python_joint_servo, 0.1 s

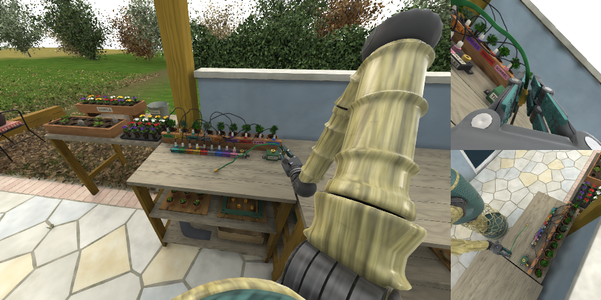R joints 157 44 -50 139 -31 96 142, 467 -681 153, 85 -52 6, -48 -73 48, 15. Torso joints 569. Base. Head -36 35. Camera 121 -53 615, 66 -48 -57, -59 -81 0
arm.servo_j([2.746, 0.760, -0.870, 2.418, -0.538, 1.668, 2.484])
arm.gripper.move(0.015)
torso.move(0.569)
base.move(0.000, 0.000, 0.000)
head.move(-0.626, 0.610)

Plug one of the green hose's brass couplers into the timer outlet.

arm.servo_j([2.745, 0.767, -0.825, 2.404, -0.480, 1.650, 2.538])
arm.gripper.move(0.001)
